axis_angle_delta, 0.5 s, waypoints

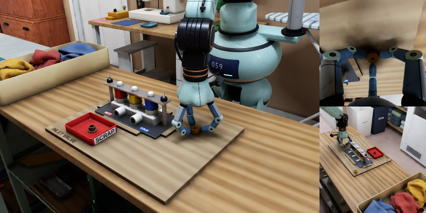R 540 216 21, 0 0 -100, 62 78 0, 36, tips 0 -26 133, 23 13 133, -23 13 132. Base. Camera 1068 603 436, -64 -62 -46, -68 73 -4

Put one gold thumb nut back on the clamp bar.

position: 0.0 0.0 -0.5; rotation: 0.25 -0.97 0.04 0.1; gripper: 2.5; thumb: 0.0 0.6 0.0; index: -0.5 -0.2 0.0; middle: 0.4 -0.2 0.0
